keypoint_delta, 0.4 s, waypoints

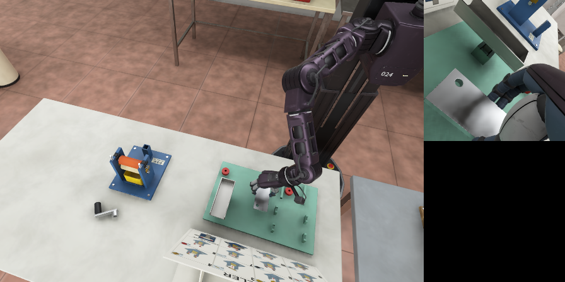R 202 799 377, 0 100 0, -97 0 25, 42, tips 13 12 105, 20 67 105, 5 67 105, -8 35 48, -18 35 43. Base. Camera 860, 2 80 60, 100 -3 0

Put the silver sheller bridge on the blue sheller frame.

R479433477487500526514500473t502528493i499486498m500486497r500500500l500500500 B500501500
